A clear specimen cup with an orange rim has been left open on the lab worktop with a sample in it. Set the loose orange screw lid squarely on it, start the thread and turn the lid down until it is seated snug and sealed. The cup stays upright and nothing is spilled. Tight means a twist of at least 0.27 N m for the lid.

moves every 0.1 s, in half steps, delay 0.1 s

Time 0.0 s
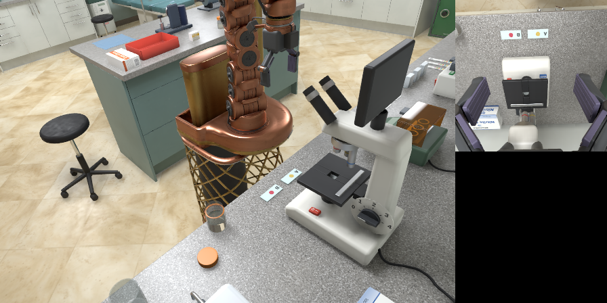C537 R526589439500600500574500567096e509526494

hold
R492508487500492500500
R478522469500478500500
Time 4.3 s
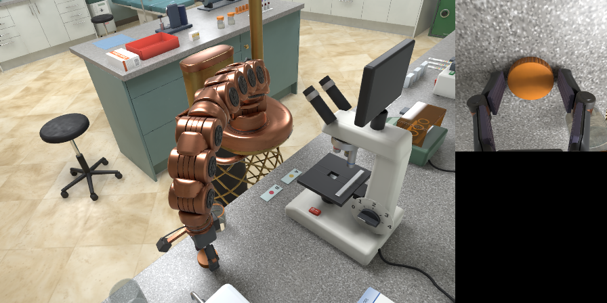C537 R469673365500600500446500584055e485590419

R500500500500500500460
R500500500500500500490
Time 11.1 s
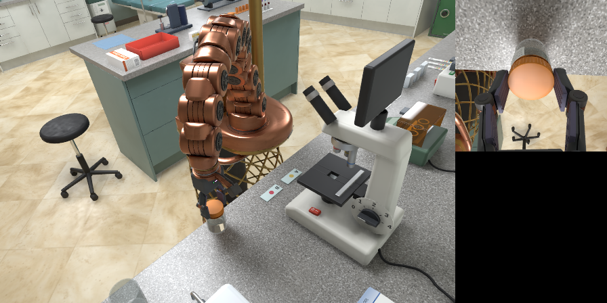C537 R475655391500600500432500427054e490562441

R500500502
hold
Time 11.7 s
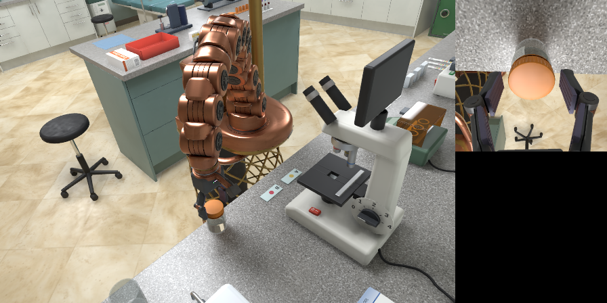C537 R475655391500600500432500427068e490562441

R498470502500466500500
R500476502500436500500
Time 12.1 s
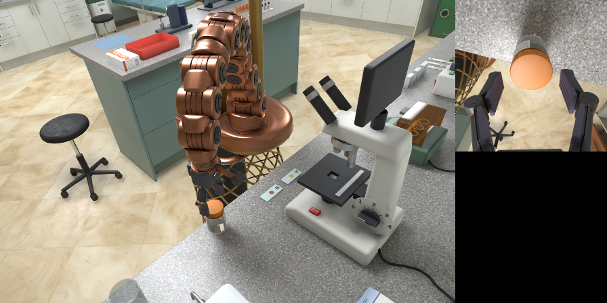C537 R475651391500600500469500405068e488560443

R500500500500396500500
R502500500500396500500
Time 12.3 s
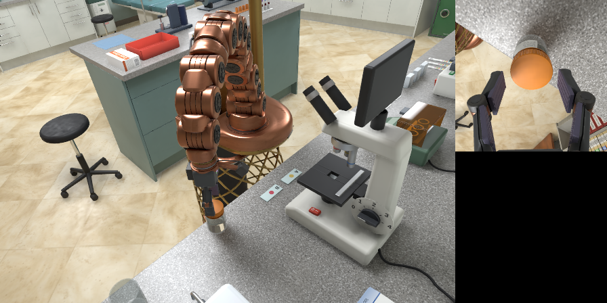C537 R475651391500600500506500400056e487559443

R502500500500394500500
R500500500500394502500
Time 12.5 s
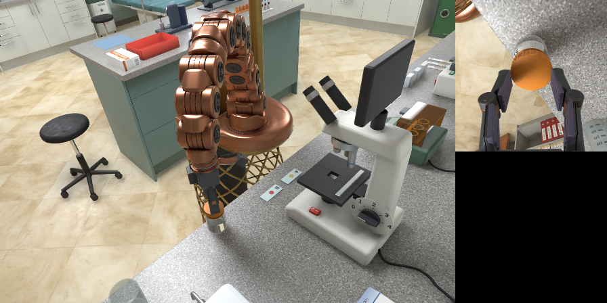C537 R475651391500600500543499410039e486559443

R500502500500402502500
R500506502502438500500
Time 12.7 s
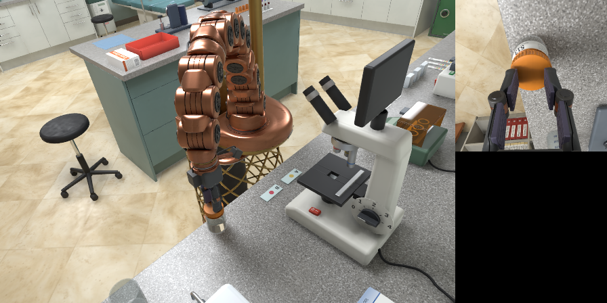C537 R475651391500600499573500431032e485559443

R500512500
R500514500500496500500
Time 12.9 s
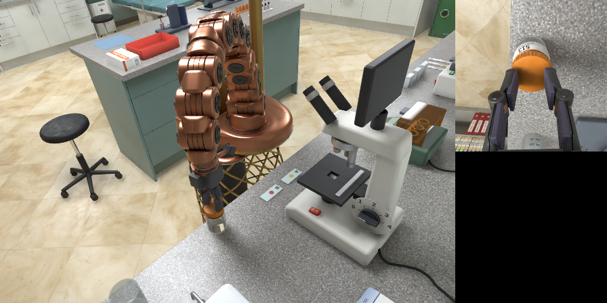C537 R475652391500600500579500439032e484560443

R500512500
hold
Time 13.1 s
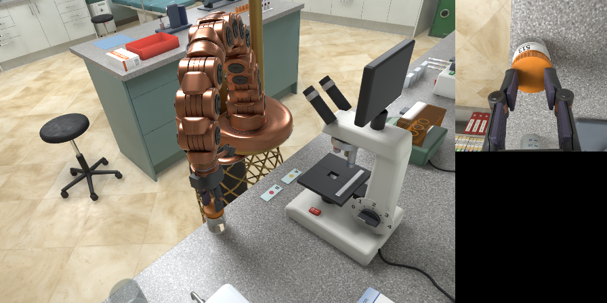C537 R475652392500600500580500440032e484560443

hold
R500514500
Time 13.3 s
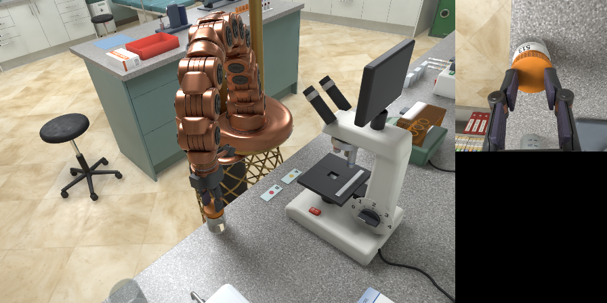C537 R475652392500600500580500440032e484560443

R500516500500506500500
R500516500500524500500
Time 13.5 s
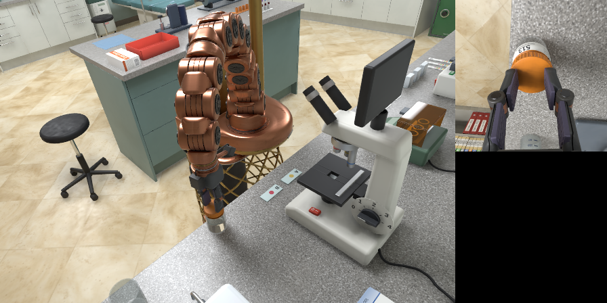C537 R475652392500600499579500439033e484560443

R500516500502544500500
R500518500502556500500
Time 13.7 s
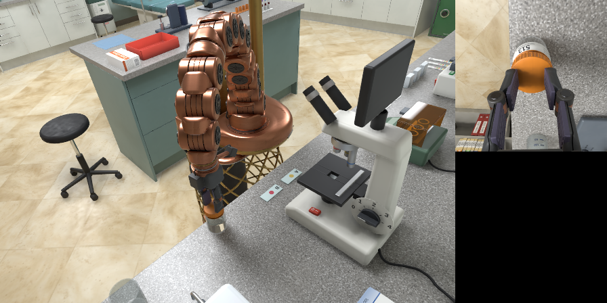C537 R475652392500600500569500428032e485560443

R500518500500560500500
R500520500500560500500
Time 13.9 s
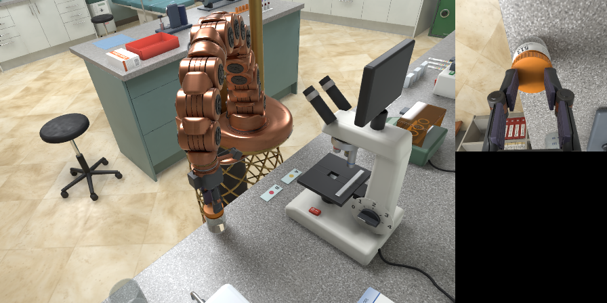C537 R475652391500600499553500415033e486560443

R500520500500560500500
R500520500500560498500
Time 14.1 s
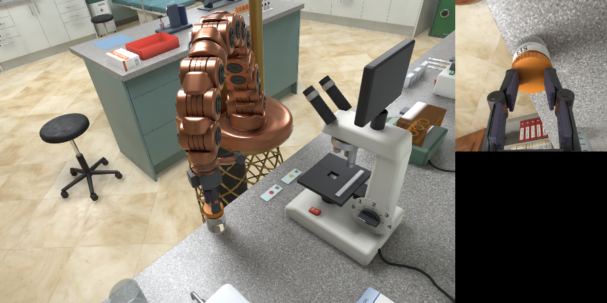C537 R475652391499600499534500406033e486560443

R500520500500562498500
R500522500502562500500
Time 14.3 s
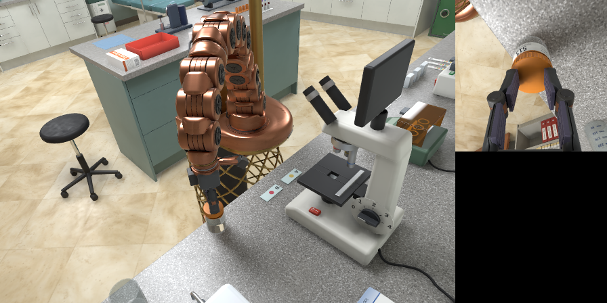C537 R475652391500600499514499401033e487560442

R500522500502560500500
R500522502500560498500
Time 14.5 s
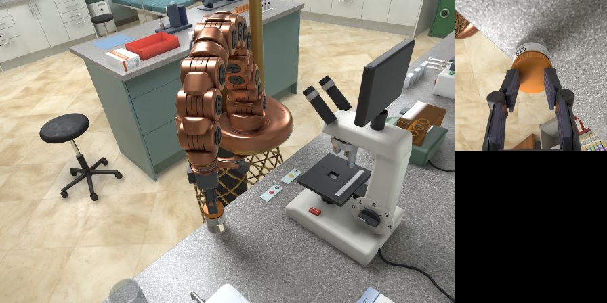C537 R475652391499600499493499400033e488560442

R500522502500560498500
R500522502502560500500
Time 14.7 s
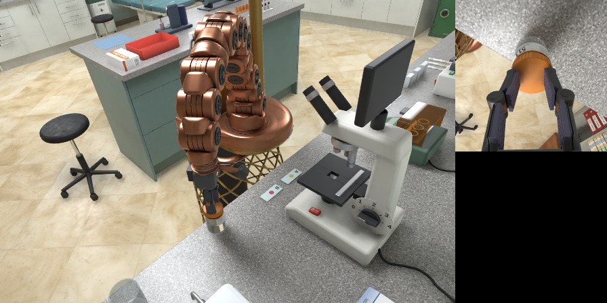C537 R475652391500600499473499404033e488560442

R500522500502556500500
R500522500502538498500
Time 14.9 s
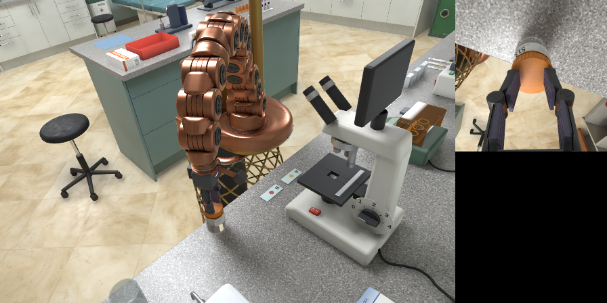C537 R475652391499600499454499411032e489560442

hold
hold
